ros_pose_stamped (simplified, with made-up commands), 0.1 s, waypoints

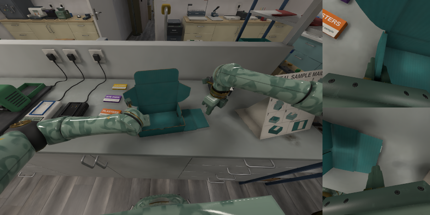R 473 -273 62, 0 -1 -100, 52 -86 1, 0. L 472 78 23, 56 3 -82, 6 -100 1, 9. Base. Head -5 49. Camera 154 -7 484, 66 -5 -75, -8 -100 0
right_pose: {position: {x: 0.4729, y: -0.2726, z: 0.0625}, orientation: {x: 0.964, y: 0.267, z: -0.004, w: 0.006}}
right_gripper: {position: 0.0000}
left_pose: {position: {x: 0.4718, y: 0.0783, z: 0.0229}, orientation: {x: -0.955, y: -0.031, z: -0.296, w: 0.005}}
left_gripper: {position: 0.0093}
base: {forward: 0.0000, left: 0.0000, turn_left: 0.000}
head: {pan: -0.083, tilt: 0.849}

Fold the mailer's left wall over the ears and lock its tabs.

right_pose: {position: {x: 0.4807, y: -0.2857, z: 0.0299}, orientation: {x: 0.997, y: 0.081, z: -0.003, w: 0.014}}
left_pose: {position: {x: 0.4720, y: 0.0791, z: 0.0178}, orientation: {x: -0.952, y: -0.034, z: -0.304, w: 0.007}}
left_gripper: {position: 0.0076}
base: {forward: 0.0000, left: 0.0001, turn_left: 0.000}
head: {pan: -0.081, tilt: 0.849}
